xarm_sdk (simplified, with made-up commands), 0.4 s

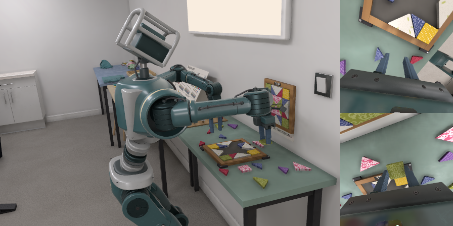R 531 -92 72, 7 -1 -100, -6 -100 0, 43. L 392 133 71, 0 0 -100, -98 -20 0, 39. Base. Camera -208 -1240 628, 25 92 -29, 96 -28 -8
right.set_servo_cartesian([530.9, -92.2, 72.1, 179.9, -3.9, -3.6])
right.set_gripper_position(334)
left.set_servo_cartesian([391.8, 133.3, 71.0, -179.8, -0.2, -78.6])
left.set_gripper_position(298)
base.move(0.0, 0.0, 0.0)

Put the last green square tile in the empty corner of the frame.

right.set_servo_cartesian([486.7, 12.3, 56.9, 180.2, -3.9, -1.0])
right.set_gripper_position(268)
left.set_servo_cartesian([413.4, 238.1, 53.2, -179.8, -0.1, -115.7])
left.set_gripper_position(302)
base.move(-0.1, 0.0, 0.0)
